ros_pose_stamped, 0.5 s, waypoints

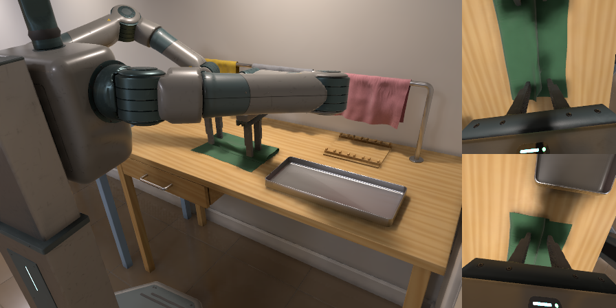R 539 -257 835, 0 0 -100, -99 13 0, 44. L 576 -72 835, 1 0 -100, -99 13 -1, 44. Base. Camera -428 -751 1419, 75 46 -48, 48 -87 -8
right_pose: {position: {x: 0.5392, y: -0.2575, z: 0.8349}, orientation: {x: -0.659, y: 0.752, z: 0.001, w: 0.002}}
right_gripper: {position: 0.0436}
left_pose: {position: {x: 0.5756, y: -0.0719, z: 0.8346}, orientation: {x: -0.659, y: 0.752, z: -0.003, w: 0.002}}
left_gripper: {position: 0.0439}
base: {forward: 0.0000, left: 0.0000, turn_left: 0.000}

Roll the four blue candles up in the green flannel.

right_pose: {position: {x: 0.5096, y: -0.2525, z: 0.8348}, orientation: {x: -0.659, y: 0.752, z: 0.001, w: 0.001}}
left_pose: {position: {x: 0.5461, y: -0.0669, z: 0.8345}, orientation: {x: -0.659, y: 0.752, z: -0.001, w: -0.002}}
base: {forward: 0.0001, left: 0.0000, turn_left: 0.000}
